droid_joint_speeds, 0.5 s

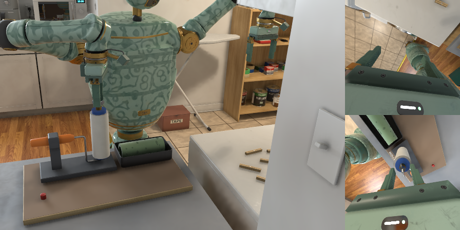R joints 134 59 -108 110 -110 118 -52, 447 -298 248, 0 -1 -100, 88 -48 0, 40. L joints 3 131 14 106 162 -101 53, 411 389 305, 0 0 -100, 0 -100 0, 110. Torso joints 283. Base. Camera 1394 -608 635, -78 48 -40, 51 86 4

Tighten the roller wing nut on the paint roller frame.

[0.07, 0.13, -0.02, 0.15, -0.02, 0.05, -0.11, 0.64, 0.00, 0.00, 0.00, 0.00, 0.00, 0.00, 0.00, 0.00, 0.000, 0.000, 0.000, 0.000]
